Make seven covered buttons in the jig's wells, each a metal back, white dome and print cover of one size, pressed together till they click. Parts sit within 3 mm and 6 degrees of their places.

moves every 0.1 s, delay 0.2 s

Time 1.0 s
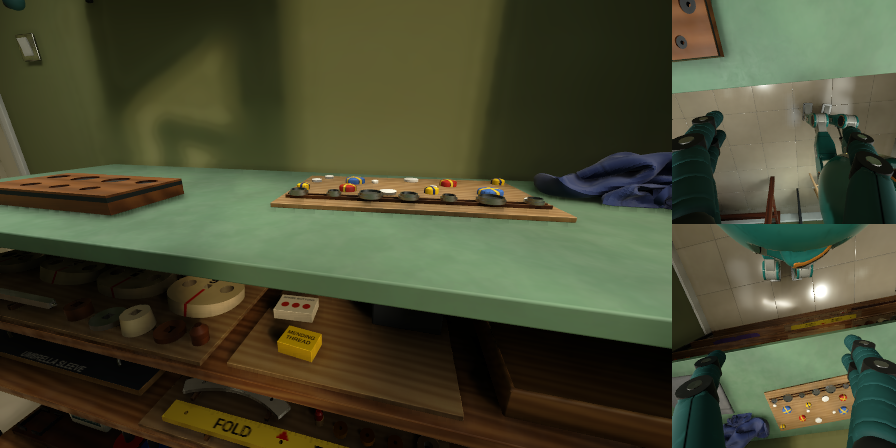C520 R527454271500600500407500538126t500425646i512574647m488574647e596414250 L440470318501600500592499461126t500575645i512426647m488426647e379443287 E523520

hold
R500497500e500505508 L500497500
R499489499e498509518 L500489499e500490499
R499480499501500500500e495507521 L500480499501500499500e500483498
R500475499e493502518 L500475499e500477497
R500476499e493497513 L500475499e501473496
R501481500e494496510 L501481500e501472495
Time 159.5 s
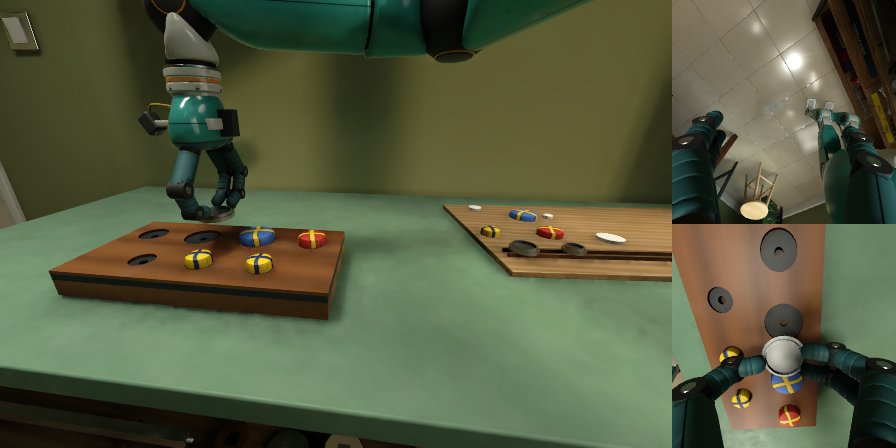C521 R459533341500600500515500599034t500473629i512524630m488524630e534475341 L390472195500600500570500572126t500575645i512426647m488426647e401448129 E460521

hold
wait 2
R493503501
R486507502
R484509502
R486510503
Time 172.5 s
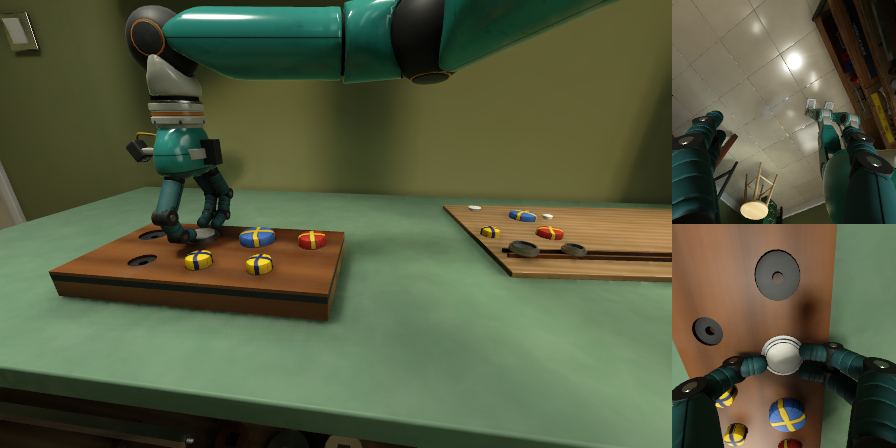C521 R452541342500600500515500599032t500474629i512523631m488523631e527480338 L390472195500600500570500572126t500575645i512426647m488426647e401449129 E460521

hold
R501494500
R503488501
R512484503m500501500
R523483506500501500500t500497500i500503500m500504500
R537487510t500493501i500508501m500509501e536488509
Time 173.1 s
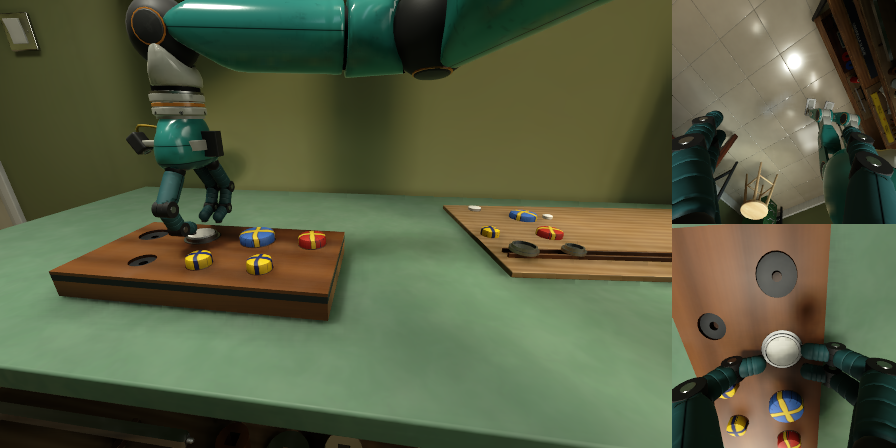C521 R454537343500600500515500599033t500474629i512524631m488524631e529478339 L390472195500600500570500572126t500575645i512426647m488426647e401449129 E460521

R547492513500502500500
R552497515
R553499514499503500500m500502500
R553500514499503499500
R553500515500503499500
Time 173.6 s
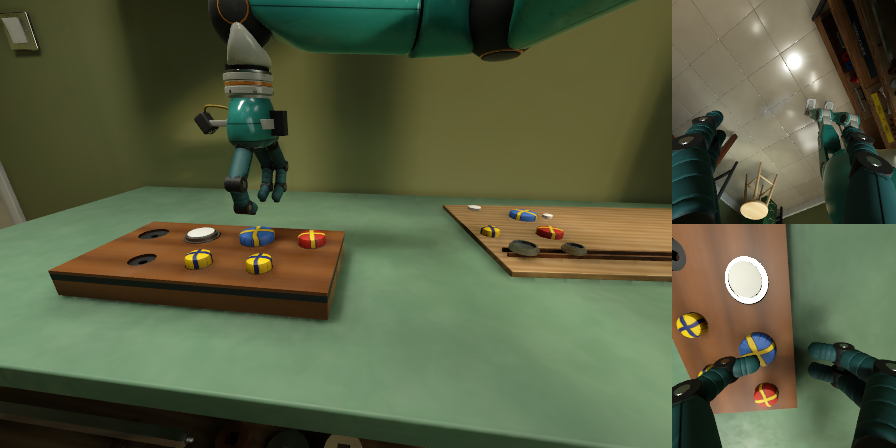C521 R479532349499600500518500598048t500467630i512532631m488532631e553473342 L390472195500600500570500572126t500575645i512426647m488426647e401449129 E460521

R554500515500503500500
R554500514500503500500
R553499514500503500500e543478485
R553500515500504499500
R554502515500504499500
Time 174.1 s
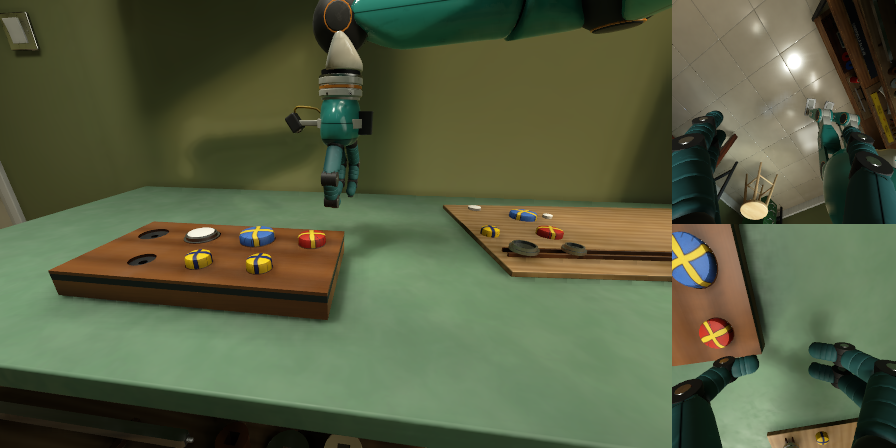C521 R508532357500600501524500597048t500467630i512532631m488532631e579465336 L390472195500600500570500572126t500575645i512426647m488426647e401448129 E460521

R553504514499503500500
R553505515500503500500
R553507515500504500500
R553508514500504500500
R553508514500503500500
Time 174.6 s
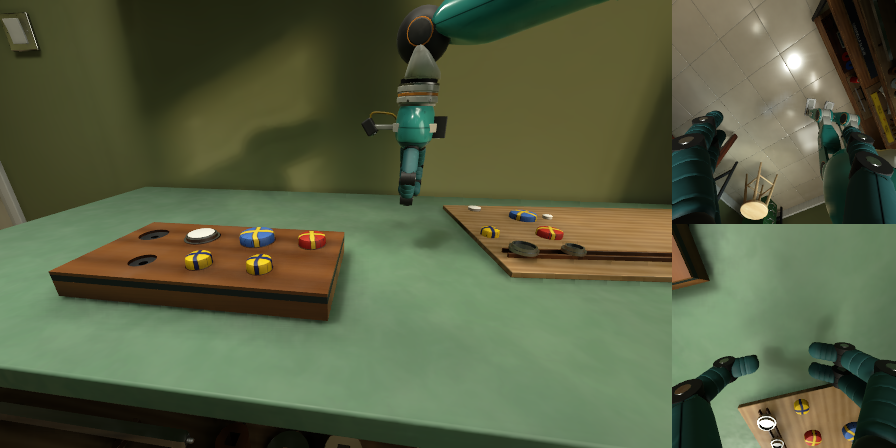C521 R537535365500600500531500595048t500467630i512532631m488532631e596454325 L390472195500600500570500572126t500575645i512426647m488426647e401449129 E460521

R554507514500503500500
R553505515500503500500
R553503515500503499500
R553501514500503499500
R553501514500502500500
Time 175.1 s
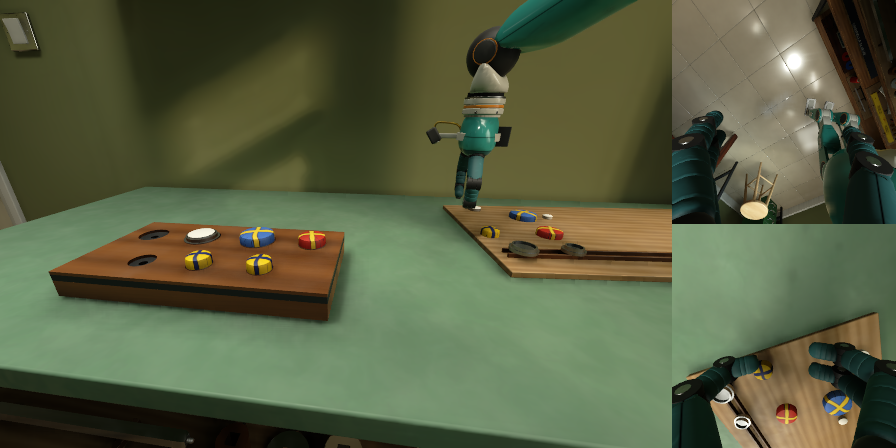C521 R565538372500600500536500593048t500467630i512532631m488532631e603445317 L390472195500600500570500572126t500575645i512426647m488426647e401449129 E460521

R551502513500502500500
R544504512
R535504510
R524504507
R515503504501501500500
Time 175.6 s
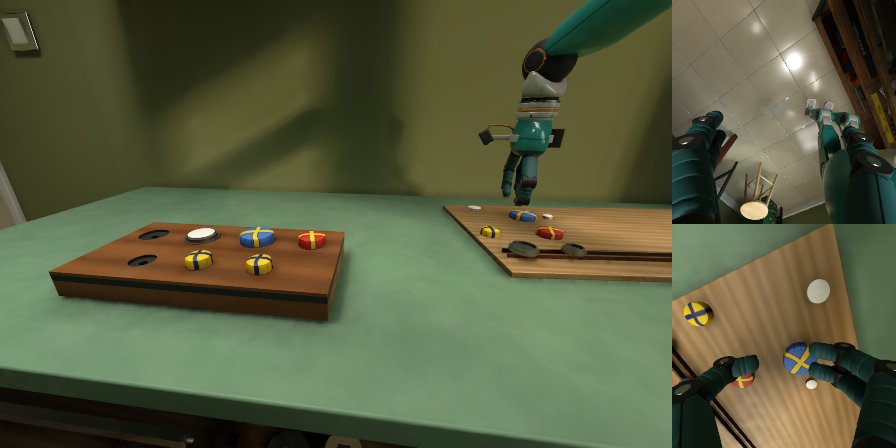C521 R591540379500600500539500592048t500467630i512532631m488532631e604444315 L390472195500600500570500572126t500575645i512426647m488426647e401449129 E460521

R508502501
hold
hold
hold
hold
hold
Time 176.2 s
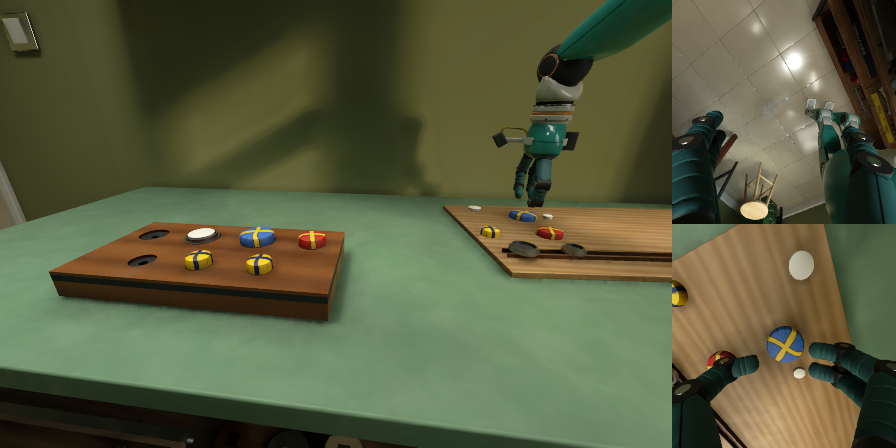C521 R595541380500600500540500592048t500467630i512532631m488532631e604444315 L390472195500600500570500572126t500575645i512426647m488426647e401449129 E460521

hold
R499506501
R499512501
R499516501
R500515501
R500512500
R500507500t500504499i500497499m500496499
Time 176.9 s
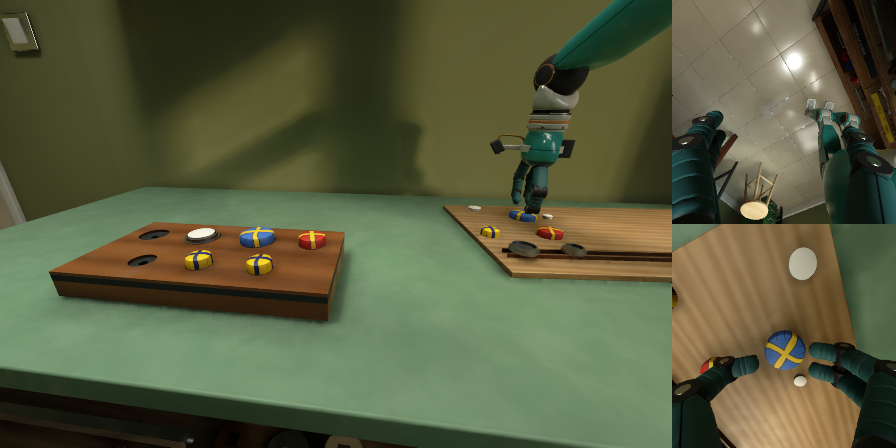C521 R595546380500600500540500592048t500467630i512532631m488532631e603447317 L390472195500600500570500572126t500575645i512426647m488426647e401449129 E460521

R500504500t500505499i500496499m500495499
hold
Rt500506500i500495500m500495500
Rt500501500i500495500m500501500
Ri500499500m500499500
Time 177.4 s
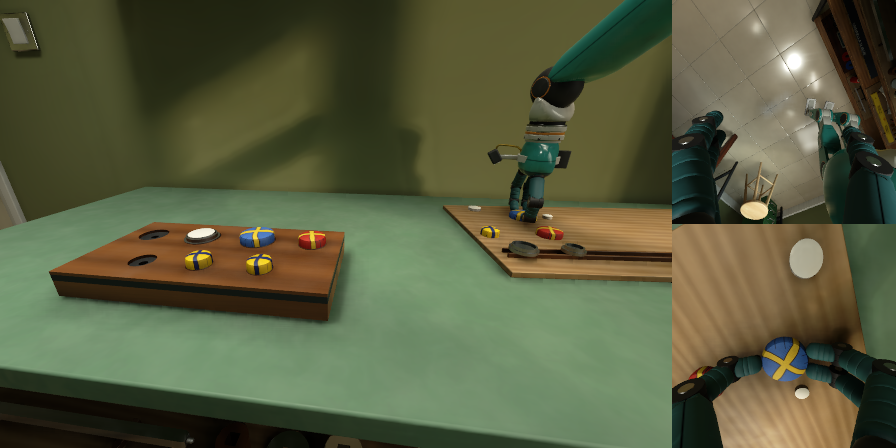C521 R594548380500600501540500592040t500471630i512528631m488528631e603449318 L390472195500600500570500572126t500575645i512426647m488426647e401449129 E460521

R500501500t500504498i500498499m500497499
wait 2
R500495500i500497499
R499489500
R492482498m500496499
R483479495500499500500
R469481491499498500500t500505498i500496498
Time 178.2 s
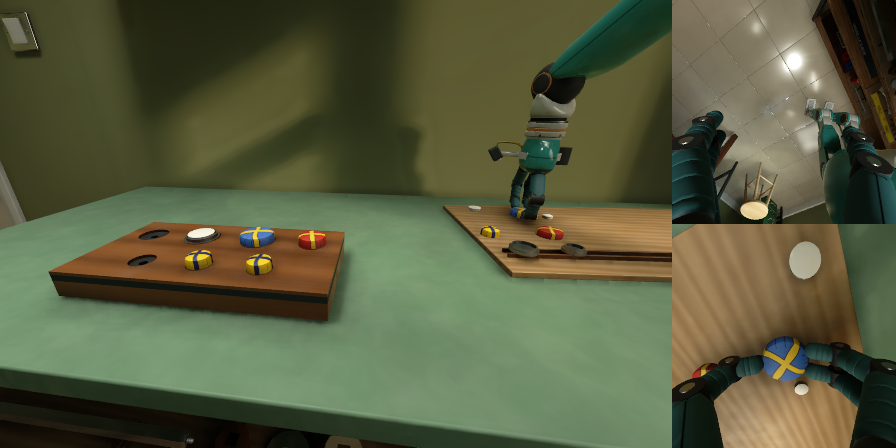C521 R594545380500600500540500592040t500471629i512528631m488528631e603446317 L390472195500600500570500572126t500575645i512426647m488426647e401448129 E460521

R458487488499498500500t500506498m500495498
R451494486500498500500i500495498
R449499485500498500500t500507498m500494498
R448500485500497500500i500494498
R448499485500497500500
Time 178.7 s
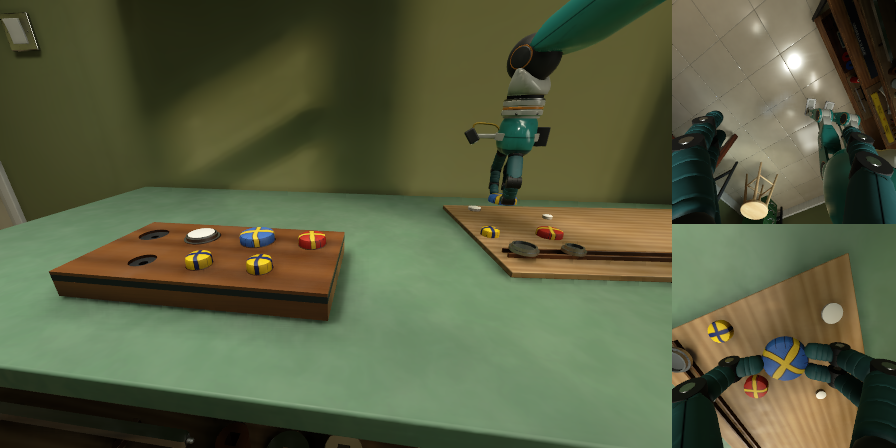C521 R574538374500600500537500593040t500471629i512528631m488528631e603444316 L390472195500600500570500572126t500575645i512426647m488426647e401448129 E460521

R449497485499497501500t500508497i500493498m500493498
R449495485499497501500t500509496m500492497
R449493485500497500500t500510496i500492497
R449491485500496500500m500491497e484517517
R449492485500496500500e479517519
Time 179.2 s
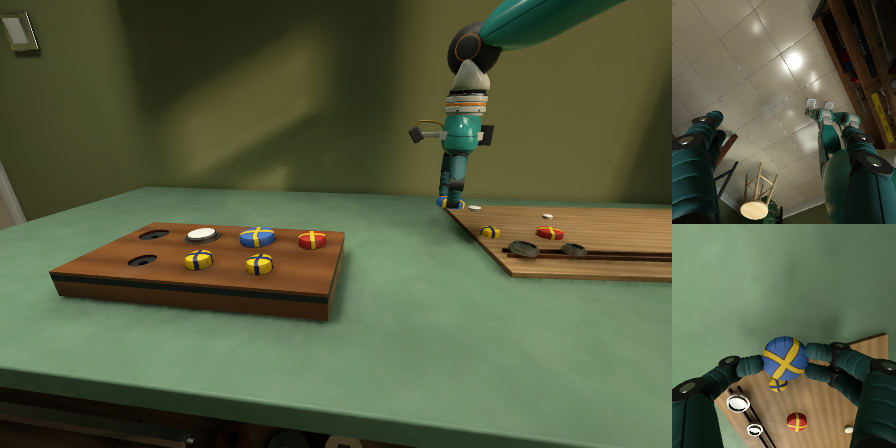C521 R546537366500600500532500595039t500471630i512528631m488528631e599452323 L390472195500600500570500572126t500575645i512426647m488426647e401448129 E460521

R448493485500496500500t500511496i500491497e475518520
R449495484499497500500
R448497484499497501500t500512495i500490496m500490496
R448498485500496501500
R449500485500496500500t500513494i500489496m500489496
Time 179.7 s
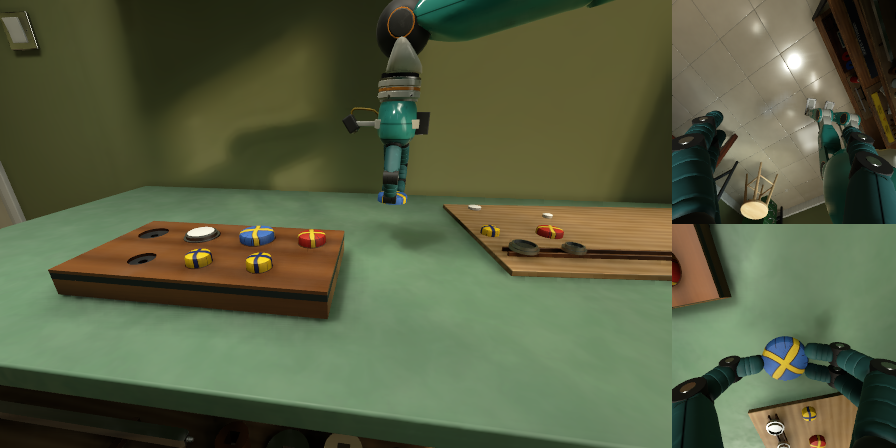C521 R518532358500600499525500597039t500472630i512528631m488528631e585461333 L390471195500600500570500572126t500575645i512426647m488426647e401448130 E460521

R448501485500497500500
R448501485500497500500
R449500484500497500500
R449500484501497500500e452509506
R450501485
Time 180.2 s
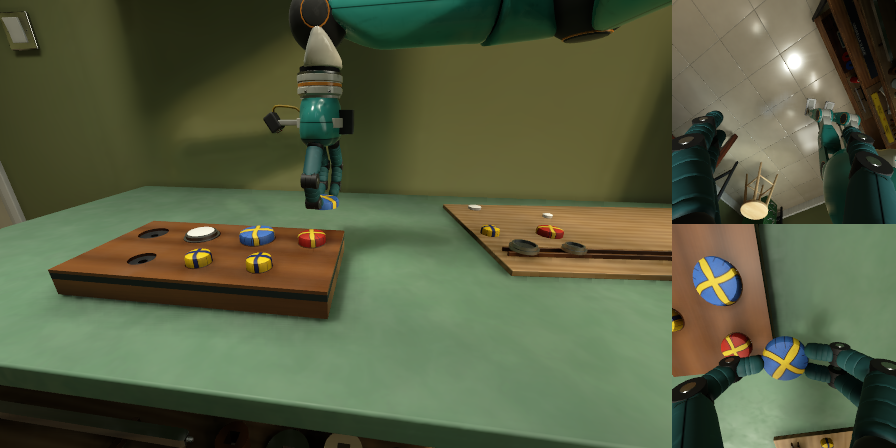C521 R490532350500600500518500598039t500472630i512528631m488528631e561472341 L390471195500600500570500572126t500575645i512426647m488426647e401448130 E460521

R451502486500498501500
R459504488
R467504490500499500500
R477502493
R485501495
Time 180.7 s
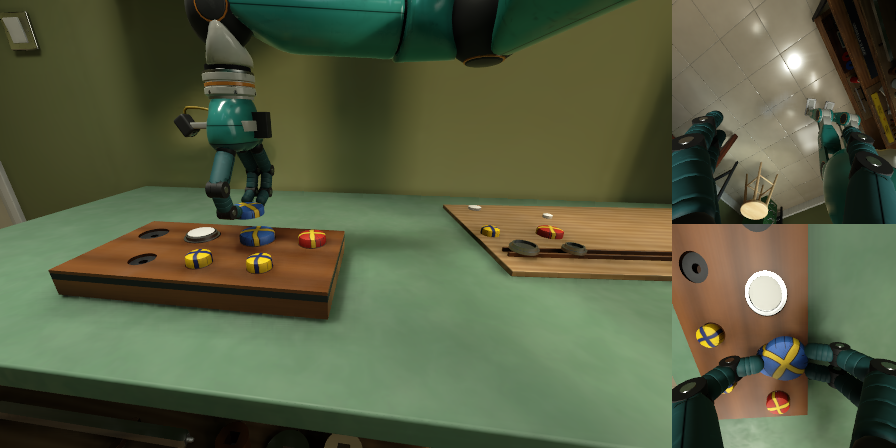C521 R465533343500600500515500599039t500472630i512528631m488528631e538476341 L390471195500600500570500572126t500575645i512426647m488426647e401448130 E460521

R493501498
hold
hold
hold
hold
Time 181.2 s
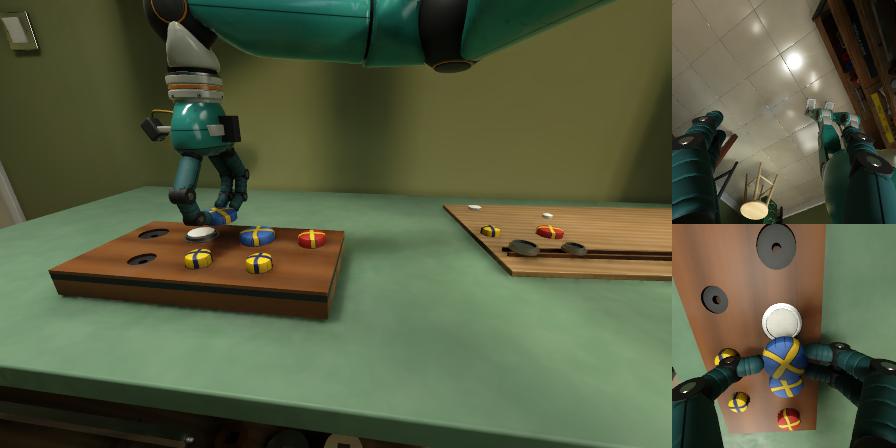C521 R459534341500600500515500599039t500472630i512528631m488528631e534477340 L390471195500600500570500572126t500575645i512426647m488426647e401448129 E460521

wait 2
R493502500
R485505501
R483506501
R485507501
R490507500
R495507500
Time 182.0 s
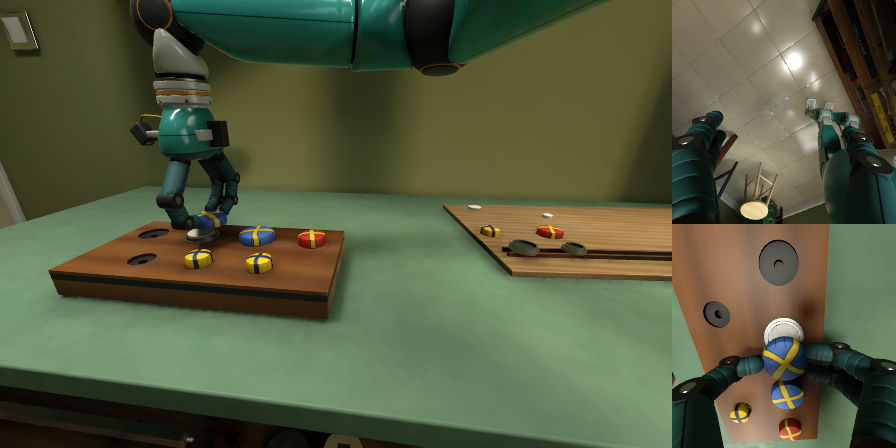C521 R453536342500600500515500599039t500472630i512528631m488528631e527478339 L390471195500600500570500572126t500575645i512426647m488426647e401448129 E460521

R499507500
R500507500
R500508500
R500509500
R501511500
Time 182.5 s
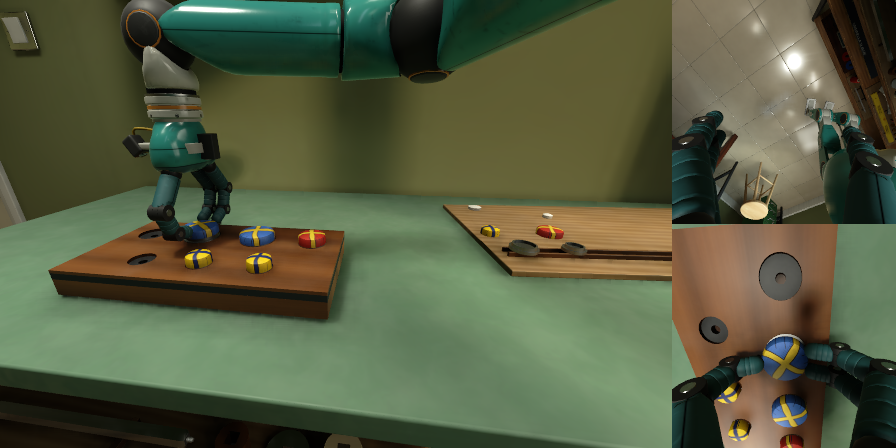C521 R451539342500600500515500599039t500472630i512528630m488528630e526480338 L390471195500600500570500572126t500575645i512426647m488426647e401448129 E460521

R501512500t500515493
R500510500
Rt500511496i500491497m500491497
R500504500t500503499i500497499m500496499
R501499500t500499500i500500501m500500501e500495501
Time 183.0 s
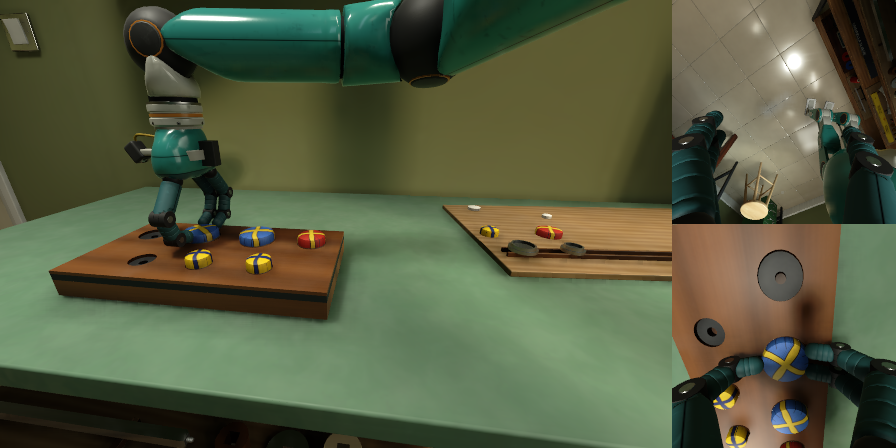C521 R451541342499600500515500599040t500472628i512528630m488529630e526481338 L390472195500600500570500572126t500575645i512426647m488426647e401449130 E460521

Rt500497500i500502500m500502500
R500499500t500496500i500503500m500503500
Rm500503500
Ri500502500
R500498500
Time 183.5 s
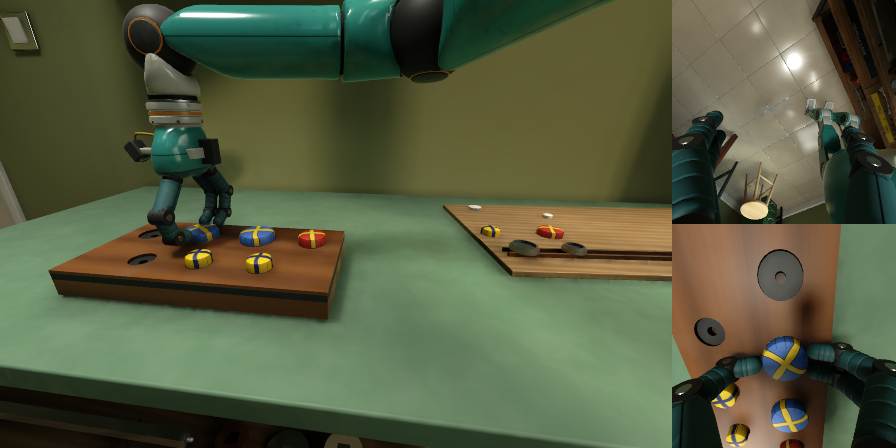C521 R451541342500600500515500599045t500468629i512530630m488531630e526480338 L390471195500600500570500572126t500575645i512426647m488426647e401448129 E460521

R501494500t500499501i500501500
R503489501t500506501i500496500m500496500
R512485502t500507501i500489500m500488500
R524483503
R538486504t500504500i500495500m500495500
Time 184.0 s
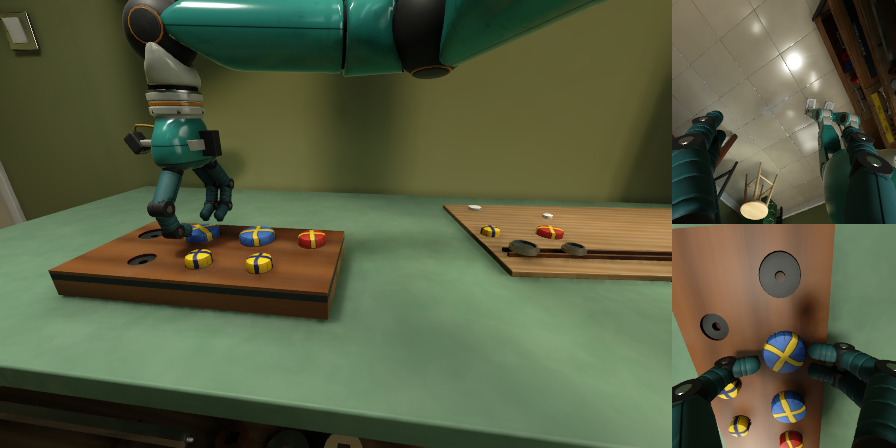C521 R454536342500600500515500599040t500471630i512528630m488528630e529478339 L390472195500600500570500572126t500575645i512426647m488426647e401448129 E460521

R548492505i500496500m500497500
R553497506t500502500i500498500
R554499505t500502500m500498500
R555500504t500499500m500500501e553487497
R555501503t500503498i500497499m500497499e554484493
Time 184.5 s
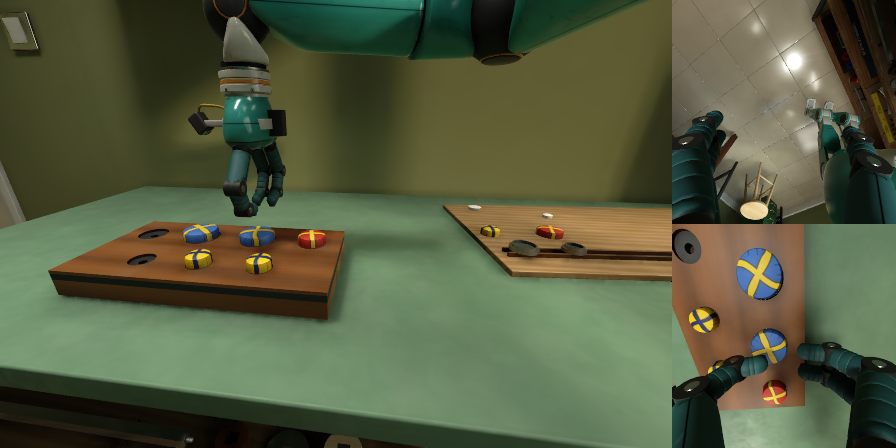C521 R479532344500600500515500599027t500476630i512520630m488521630e554474342 L390472195500600500570500572126t500575645i512426647m488426647e401448129 E460521

R555501503t500503500i500500501m500499500e553482489
R555501502t500504499i500498499m500497499
R555499501t500501501i500501501m500501501
R555500501i500501500
R555501500
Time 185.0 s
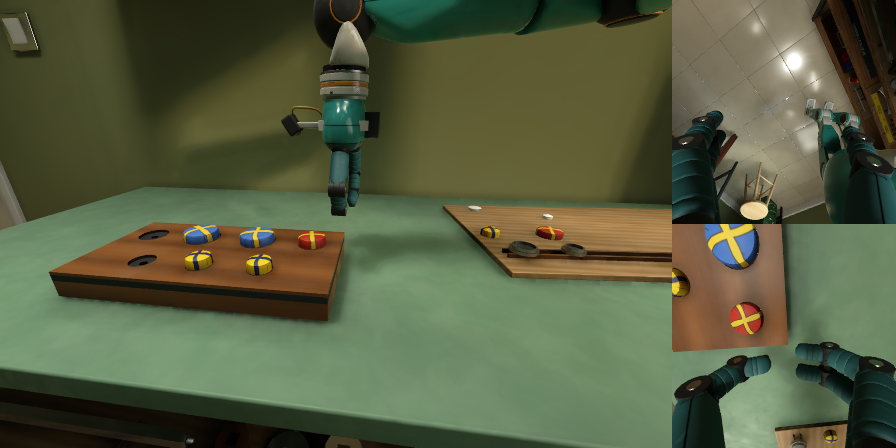C521 R509533345500600500515500599023t500479629i512519630m488519630e583464335 L390472195500600500570500572126t500575645i512426647m488426647e401449129 E460521

R555503499
R555505499
R554507498
R554508497500499500500
R555509497
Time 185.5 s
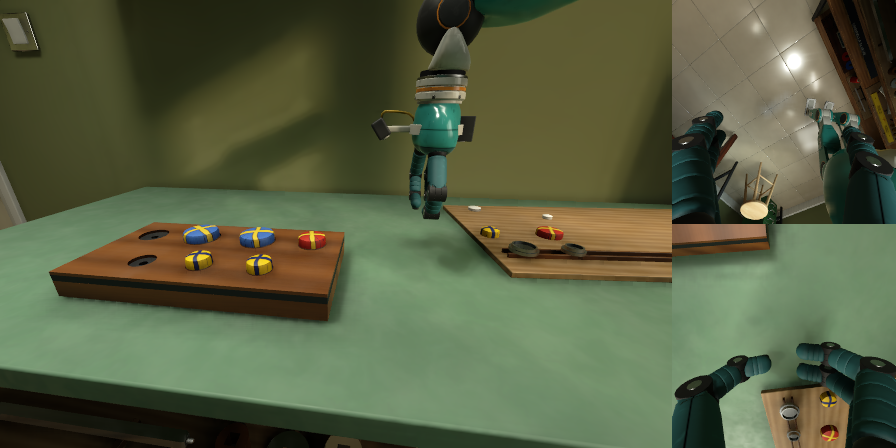C521 R539535344500600500515500599024t500479630i512520631m488520631e602445318 L390472195500600500570500572126t500575645i512426647m488426647e401449129 E460521

R555508496e511473469
R555506495500500499500
R554504494
R552502494
R545502494
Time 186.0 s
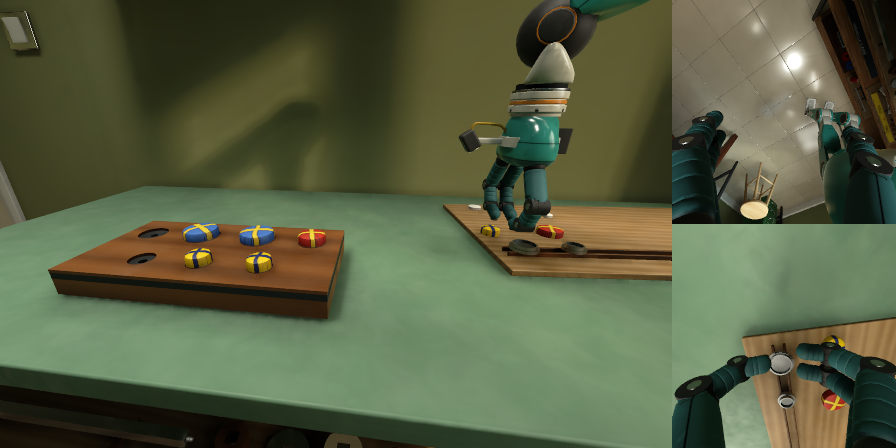C521 R568538342500600500514500599024t500479630i512520631m488520631e607429301 L390471195500600500570500572126t500575645i512426647m488426647e401448129 E460521

R536502495
R525502497
R516501498
R508500499
hold
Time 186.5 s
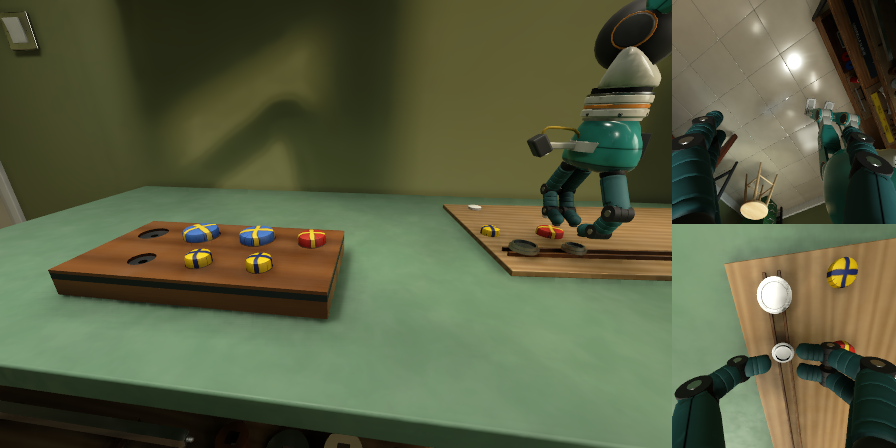C521 R585539339500600500515500599024t500479630i512520631m488520631e608425294 L390471195500600500570500572126t500575645i512426647m488426647e401448129 E460521

hold
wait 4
R500505499
R500510498
R500512498
R500512499
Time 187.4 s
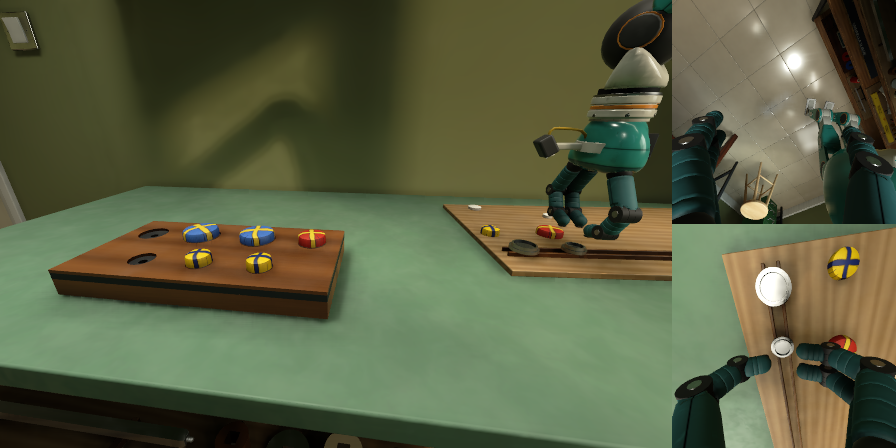C521 R586540339500600500515500599024t500479630i512520631m488520631e608425295 L390471195500600500570500572126t500575645i512426647m488426647e401448130 E460521

R500509500
R500505500t500505500i500496500m500495500
R499503500i500495500
R500502500t500505500i500495500m500494500
R500501500t500503500i500495500m500494500
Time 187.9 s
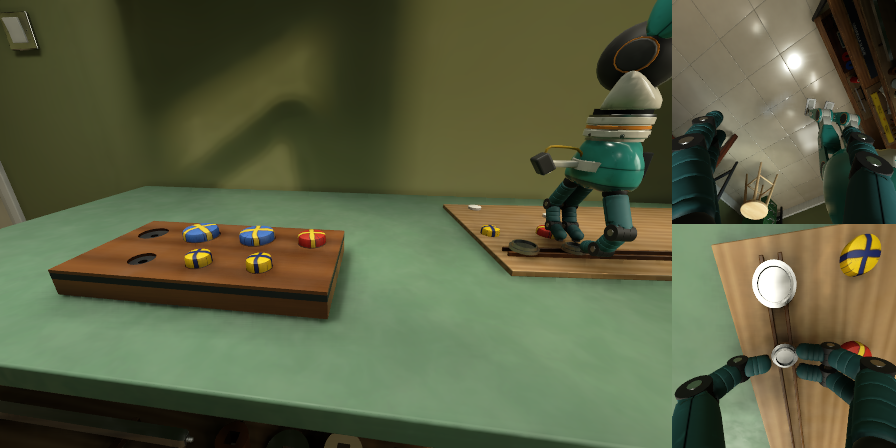C521 R586545339500600500515500599021t500481630i512519631m488518631e608427298 L390471195500600500570500572126t500575645i512426647m488426647e401448129 E460521

Rt500498500i500495500m500499500
Rt500499499i500499499m500498498
Rt500502498i500499499m500497498
Ri500499498m500497498
Ri500499499
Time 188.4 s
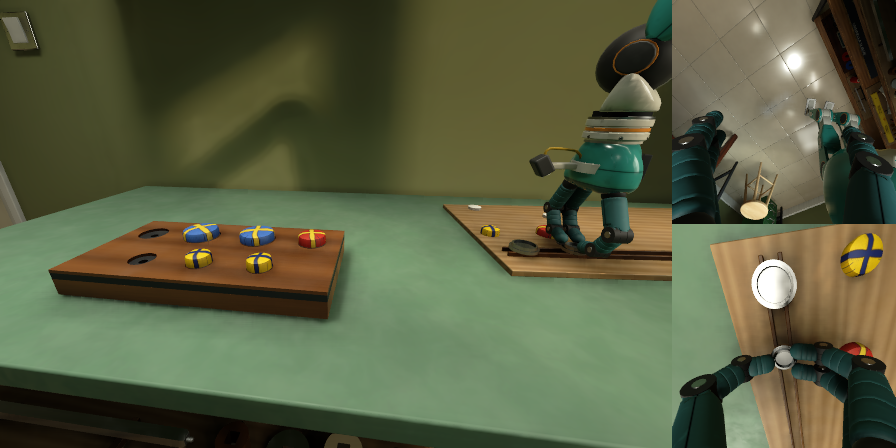C521 R586545339500600500515500599015t500482629i512514631m488514631e608427298 L390471195500600500570500572126t500575645i512426647m488426647e401448130 E460521

R500497500t500504499i500498499m500496499
R500492500
R495486501
R486481503t500504498i500497499m500496498
R474482505500499500500
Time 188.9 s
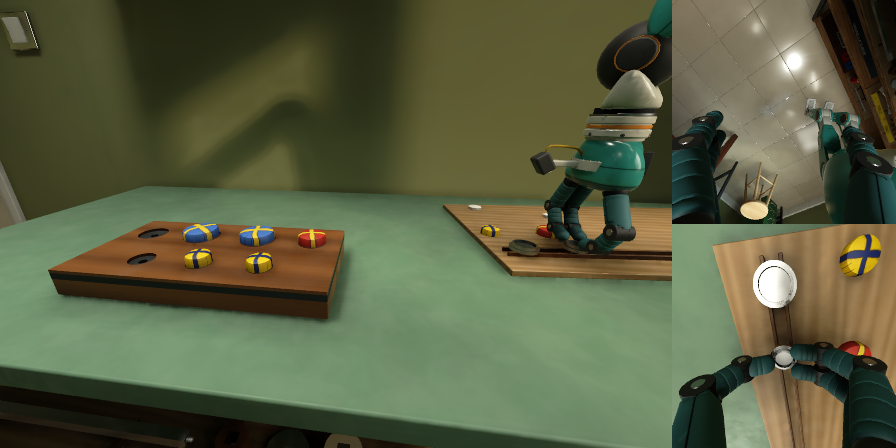C521 R586543339500600500515500599014t500483630i512514630m488514631e608426296 L390471195500600500570500572126t500575645i512426647m488426647e401448129 E460521

R460487507
R451493507499498500500e499515519
R448496507500498500500e498521525
R446496507500497500500
R446494505500497501500m500495498
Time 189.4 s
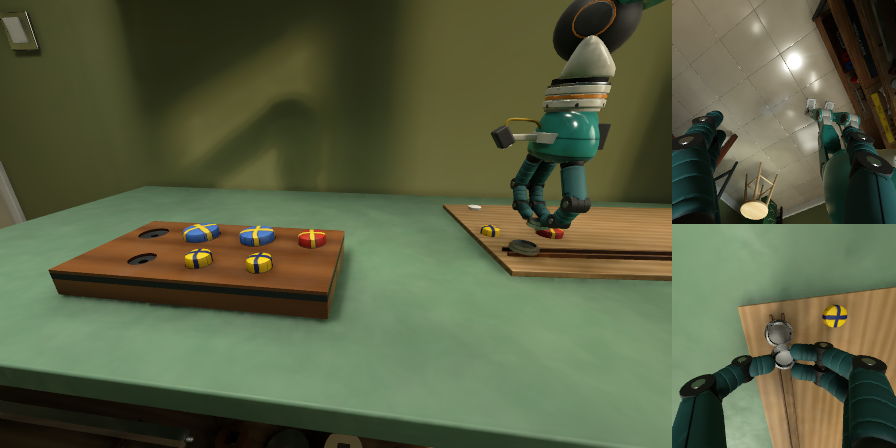C521 R567536342500600500512500599014t500483630i512514631m488514631e607430303 L390471195500600500570500572126t500575645i512426647m488426647e401448130 E460521

R446493503500497501500m500495497
R446491501500497500500t500505497
R446492500500497500500
R446493499500497501500
R446495498500496501500
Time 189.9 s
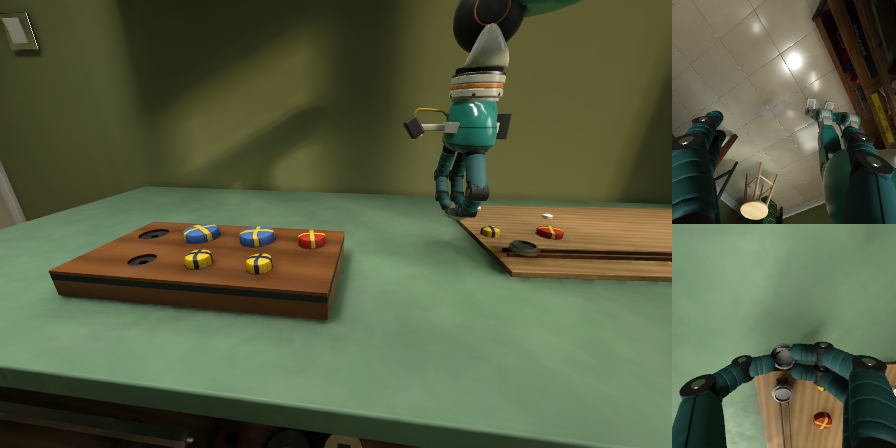C521 R538532344500600500506500600014t500483630i512514631m488514631e600447320 L390472195500600500570500572126t500575645i512426647m488426647e401448129 E460521

R446497496500496500500i500496498
R446499494500497500500e458531528
R446500493500497500500
R447500492500496500500
R447502490500496500500
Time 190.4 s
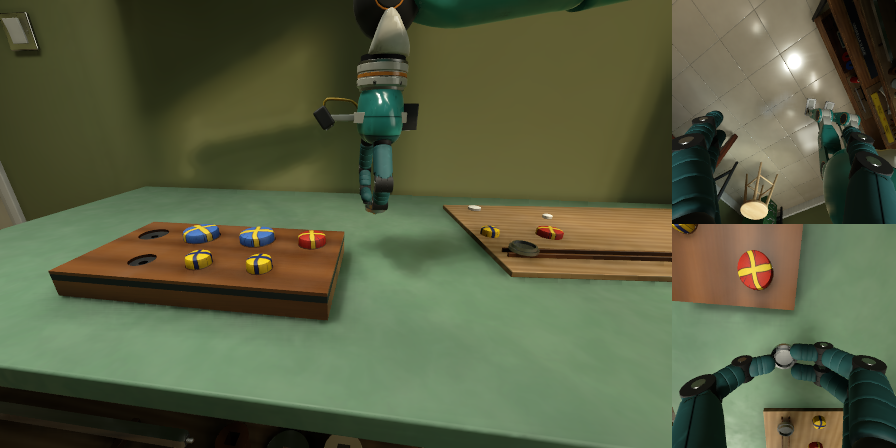C521 R508530342500600500500500600014t500483630i512514631m488514631e580465336 L390471195500600500570500572126t500575645i512426647m488426647e401448129 E460521

R447500489501497500500
R448500488501497500500
R448500486500497501500
R448500485500497501500e448507501
R449501484500497500500
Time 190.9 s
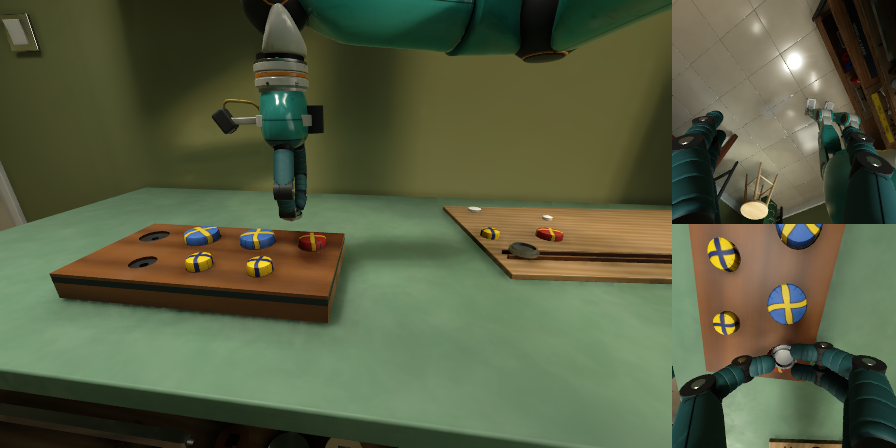C521 R480531337500600500493500600014t500483630i512514631m488514631e551476341 L390472195500600500570500572126t500575645i512426647m488426647e401449129 E460521

R451504483500498500500
R456504484500498501500
R464506486
R473506489
R482505492
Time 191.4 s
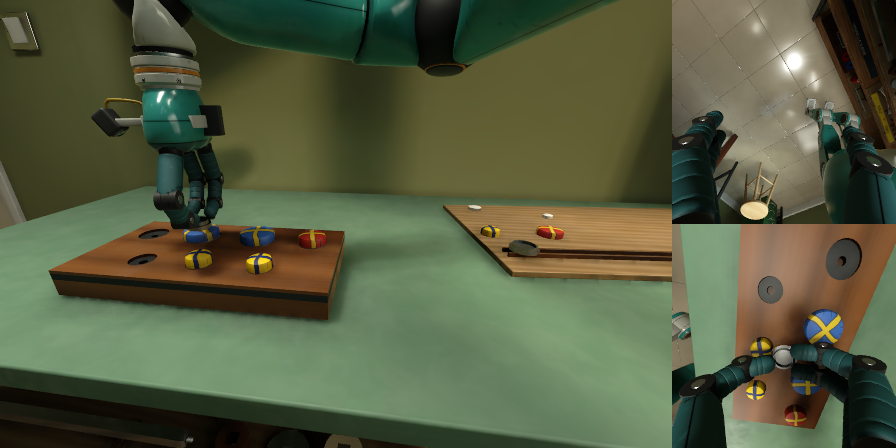C521 R454532328500600499489501599014t500483630i512514631m488514631e526479338 L390472195500600500570500572126t500575645i512426647m488426647e401448129 E460521

R490502495
R496501498
hold
hold
hold
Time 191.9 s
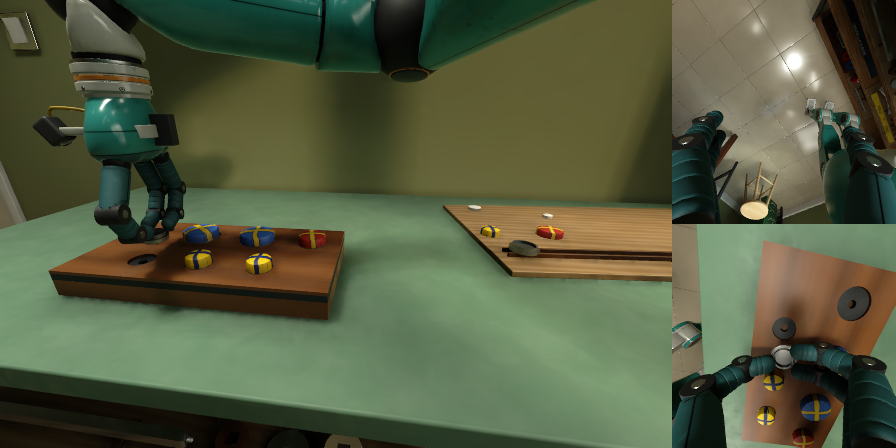C521 R447534325500600500489500599014t500483630i512514631m488514631e521480336 L390472195500600500570500572126t500575645i512426647m488426647e401448129 E460521

hold
hold
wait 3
R494503500
R489507499
R488509498
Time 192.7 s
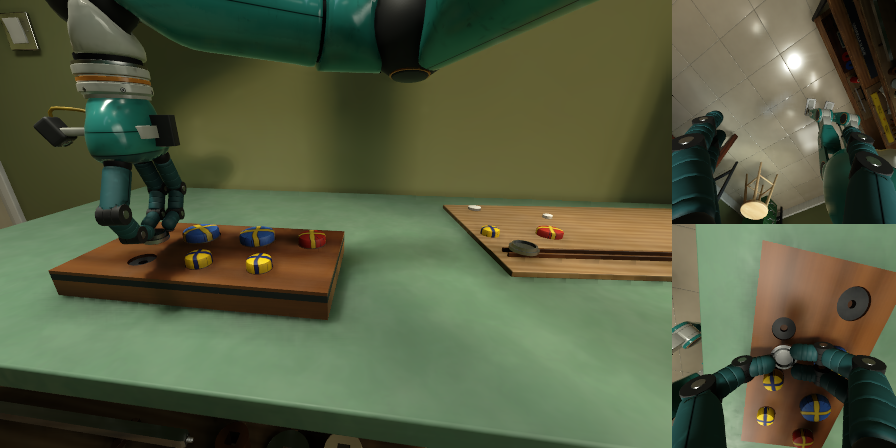C521 R446534325500600500489500599014t500483629i512514630m488514631e520480336 L390472195500600500570500572126t500575645i512426647m488426647e401448129 E460521

R489509499
R492509500
R496508500
R499507500
R500505499
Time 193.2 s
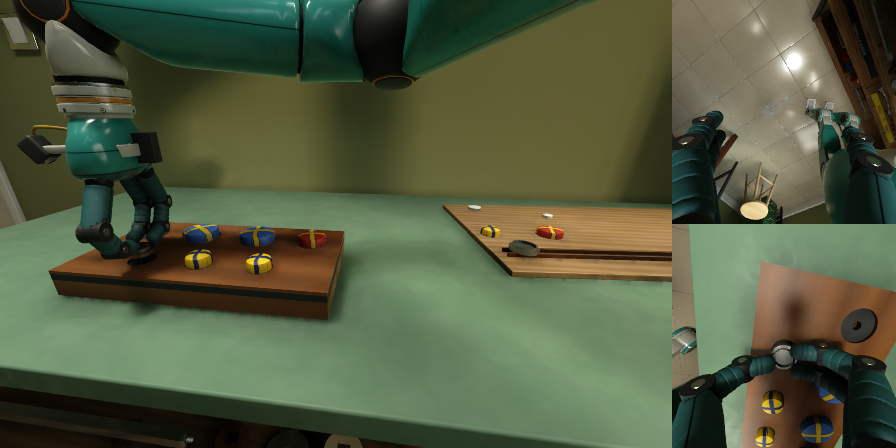C521 R441539325500600500489500599014t500483629i512514630m488514631e516482334 L390472195500600500570500572126t500575645i512426647m488426647e401448129 E460521

R500504499
R500504500t500504498i500497498m500496498
Rt500501500i500499500m500499500
Rt500499500i500501500m500501500
Rt500497500i500502500m500502500
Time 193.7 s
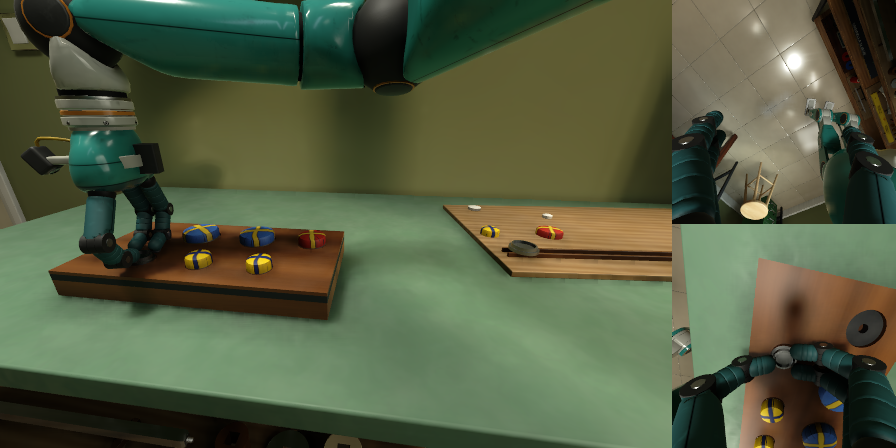C521 R441541325500600500489500599014t500483629i512514630m488514631e516483334 L390472195500600500570500572126t500575645i512426647m488426647e401449129 E460521

Rt500496500i500504500m500504500
Rt500498500
Ri500503500
hold
hold
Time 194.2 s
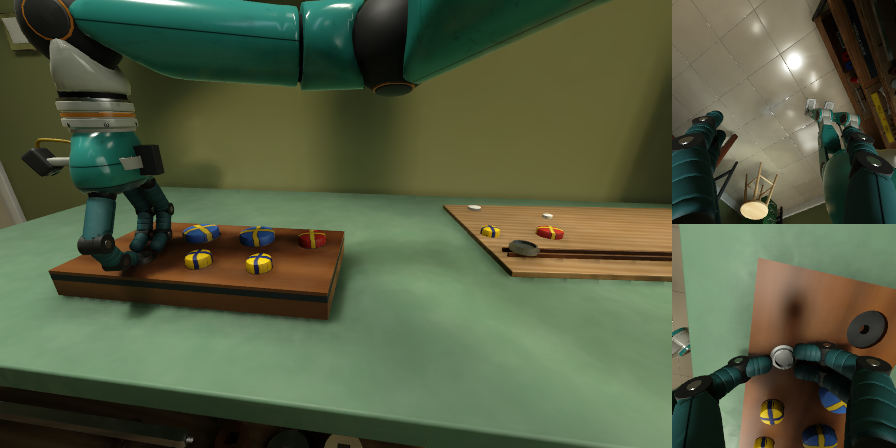C521 R441541325500600500489500599021t500480629i512518630m488518631e516483334 L390472195500600500570500572126t500575645i512426647m488426647e401448129 E460521

hold
Rm500500499
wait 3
R501494500
R503488501t500503500i500497500m500498500
R512482504t500502500i500499500m500499500e510487507
R524481508t500503500i500498500m500498500
R537486513500501500500t500501500
